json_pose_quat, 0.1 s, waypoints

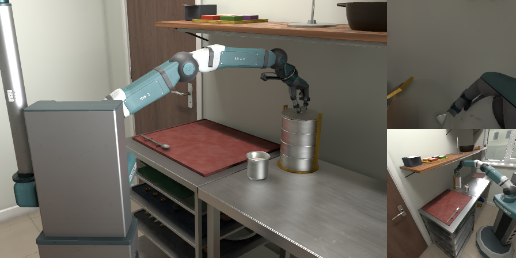R 384 -713 242, -13 -18 -97, 63 -77 6, 13, tips 15 27 124, 16 66 125, 7 44 63. Base. Camera -1042 -351 636, 95 4 -32, 4 -100 -2
{"arm": {"position": [0.384, -0.713, 0.242], "rotation": [0.066, 0.937, 0.329, -0.092], "gripper": 0.013, "thumb": [0.015, 0.027, 0.124], "index": [0.016, 0.066, 0.125], "middle": [0.007, 0.044, 0.063]}, "base": [0.000, 0.000, 0.000]}

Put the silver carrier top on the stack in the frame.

{"arm": {"position": [0.384, -0.713, 0.247], "rotation": [0.073, 0.931, 0.341, -0.104], "gripper": 0.000, "thumb": [0.016, 0.041, 0.120], "index": [0.017, 0.052, 0.121]}}
